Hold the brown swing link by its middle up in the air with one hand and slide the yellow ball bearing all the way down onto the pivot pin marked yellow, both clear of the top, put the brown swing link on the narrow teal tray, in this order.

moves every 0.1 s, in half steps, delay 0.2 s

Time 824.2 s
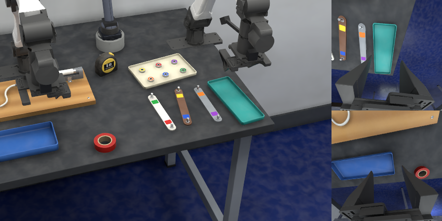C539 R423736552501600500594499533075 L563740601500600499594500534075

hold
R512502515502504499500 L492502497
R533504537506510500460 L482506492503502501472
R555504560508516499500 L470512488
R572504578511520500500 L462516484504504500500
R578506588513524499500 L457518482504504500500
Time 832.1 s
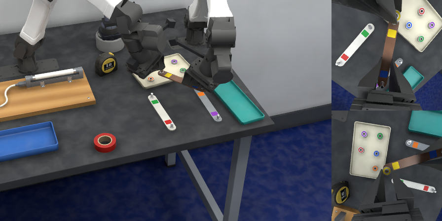C539 R506743610537588529572493431021 L523750596472594519553499585024

hold
hold
hold
R500500500
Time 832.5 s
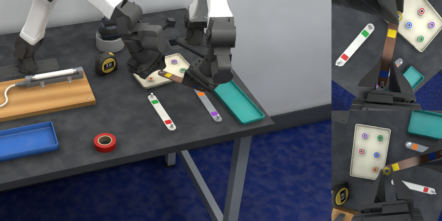C539 R507742611538587530572493431021 L523750596472594519553499585024

R500504500
R501508502
R501510504
R501508502
hold
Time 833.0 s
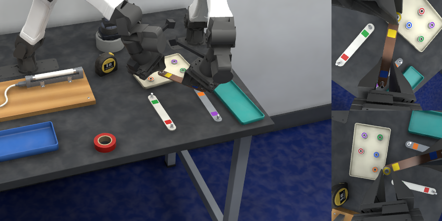C539 R507744611539587530572492431021 L523750596472594519553499584024

hold
hold
R500502500501500497509
R500504500499500496509
R500508500499500496509
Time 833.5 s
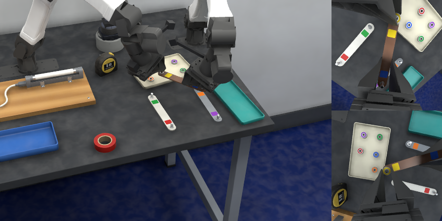C539 R507744610539587530572492431021 L523750596472594519553499584024

R500512500499500498509
R500514500500500500509
R500512500500500500509 L494492502
R500510500500500500509
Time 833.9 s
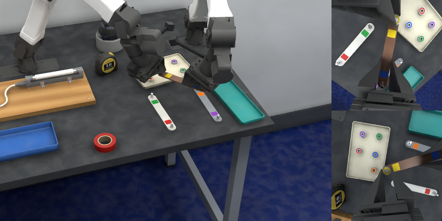C539 R507746610540587529571490431022 L523750596472594519553499585024

R500506500500500500509
R500504500500500500509
R499504498501500502509
R500504500501500502509
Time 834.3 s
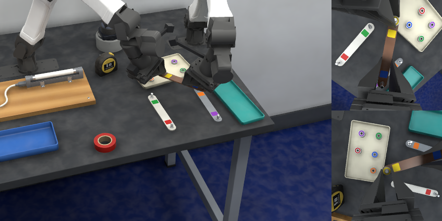C539 R507747611541587529571490431022 L523750596472594518553499585024

R500502500500500500509
R500502500500500500509
R498502501500500500510
hold
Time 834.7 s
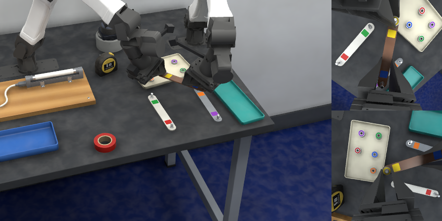C539 R507747610540587529571490431022 L523750596472594518553499585024

hold
hold
R483484483500502500500 L510496505500500506500
R466470466500504500500 L530500506501502508500
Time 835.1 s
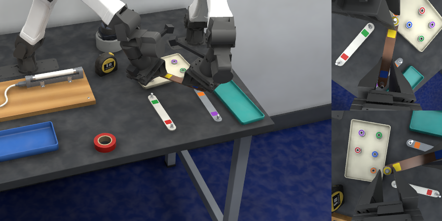C539 R506748610540587529571491430032 L523750596472594518553499585024

R455470461500506500500 L562508511502508510500
R456482468500508500500 L587512516501512508500
R458490473500508500500 L602500510493514503500
R462494480500508500500 L608482502484514497500
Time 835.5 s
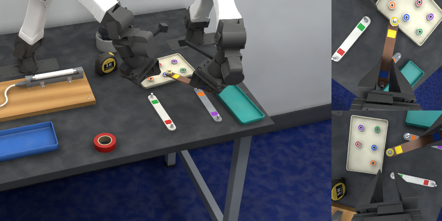C539 R499743603541587527568491427032 L537752597470594518558502582024

R468496484502506499500 L606470496478518493500
R474498487502506499500 L594468494477524490500
R479498489 L574478491482530487500
R482498492499502498500 L555488492489536487500
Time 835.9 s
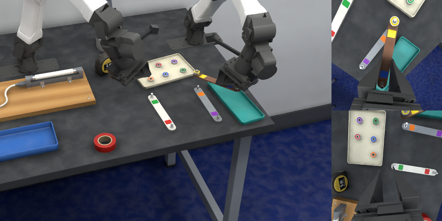C539 R493743600542587526565491424032 L554748595477597508566510574024

R485498493499502498500 L534502494498538490500
R487498494 L521510494503538490500
R492496495499502498500 L509514495506532493500
L502510499507524495500
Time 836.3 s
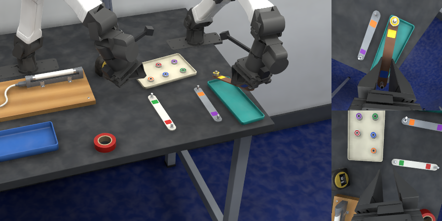C539 R490743599542587525563491423032 L563748593487599507582507556024

L497506503
R500498500
hold
L498498507
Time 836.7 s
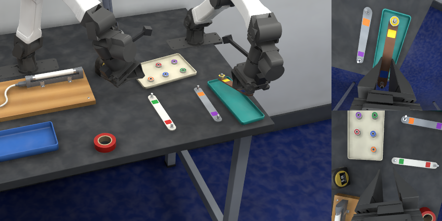C539 R489743599543587524563491423032 L563750592491599509588504548024

L498504507505502502500
L500530506512504504500
L502558506519506506500
L502564506521506505500
L503550507519504504500
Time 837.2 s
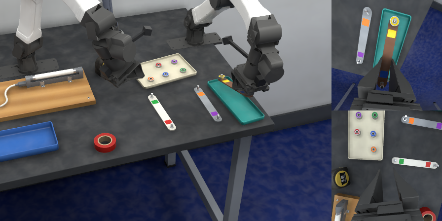C539 R489743599542587524563491423032 L564756591490599514588503547024

L500534511515502505500
L499522515
L497510516
hold
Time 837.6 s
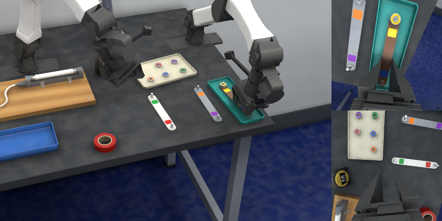C539 R489743599542587524563491423032 L565764590488597519589502546024

hold
L497500514508502503514
hold
hold
hold
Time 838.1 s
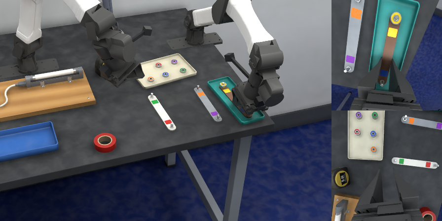C539 R489743599542587524563491423032 L565765590488597518589502546038

L497480516504502499500
L494444513494500496500
L495408510483500494500
L500392504477500490500
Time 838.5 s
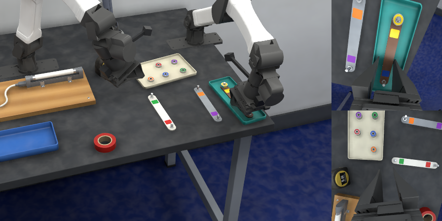C539 R489743599542587524563491423032 L564761590489598517589502546038

L499412503480500493500
L499450503490500495500
L496480506497500499500
hold
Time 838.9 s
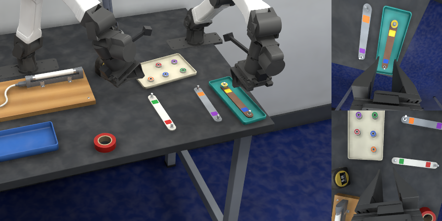C539 R489743599542587524563491423032 L564746590494600504589504546038

hold
hold
hold
hold
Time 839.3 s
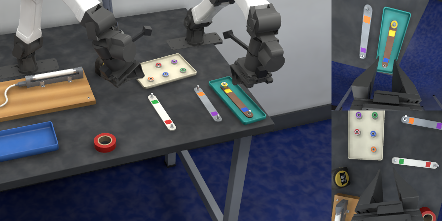C539 R489743599542587524563491423032 L564745590494600503589504546038

hold
hold
hold
hold
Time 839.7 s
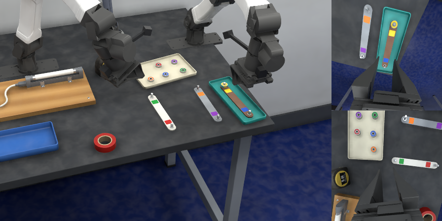C539 R489743599542587524563491423032 L564745590494600503589504546038

hold
hold
hold
hold
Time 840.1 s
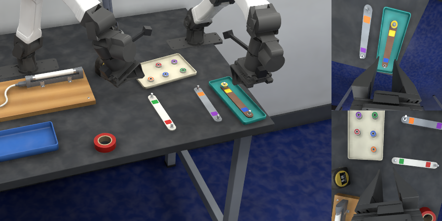C539 R489743599542587524563491423032 L564745590494600503589504546038

done
